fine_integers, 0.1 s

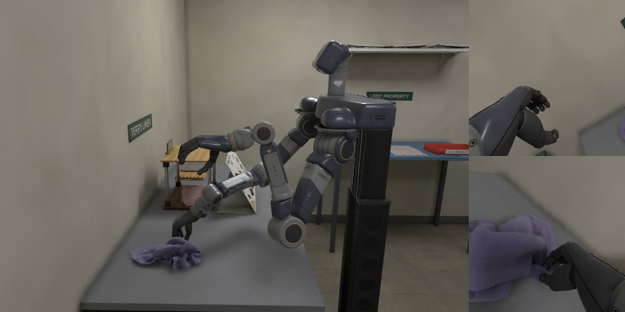R 609 -3 818, 5 1 -100, 100 3 5, 2, tips 16 39 125, 21 59 125, 4 54 127, -12 49 122, -28 51 109. L 521 271 1222, 57 -1 -82, -82 0 -57, 47, tips 15 -15 125, 21 -77 125, 4 -78 125, -12 -78 122, -28 -80 109. Base. Camera 376 1294 1508, 2 -97 -24, -100 -2 0
60875,-271,81827,21631,22382,576,213,1552,3904,12511,2127,5860,12503,386,5374,12689,-1214,4924,12188,-2784,5119,10926,52087,27126,122204,-18743,18756,-5950,4722,1505,-1536,12458,2110,-7748,12524,394,-7768,12514,-1246,-7842,12161,-2769,-7980,10916,0,0,0

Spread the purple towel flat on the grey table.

60748,-302,81421,21668,22406,458,0,1724,6122,11640,2027,5044,12221,482,4470,12291,-1204,4959,12191,-2793,5154,10929,52142,27124,122176,-18743,18758,-5942,4715,1512,-1523,12457,2108,-7763,12526,390,-7736,12517,-1248,-7824,12158,-2757,-7954,10906,-4,-1,2
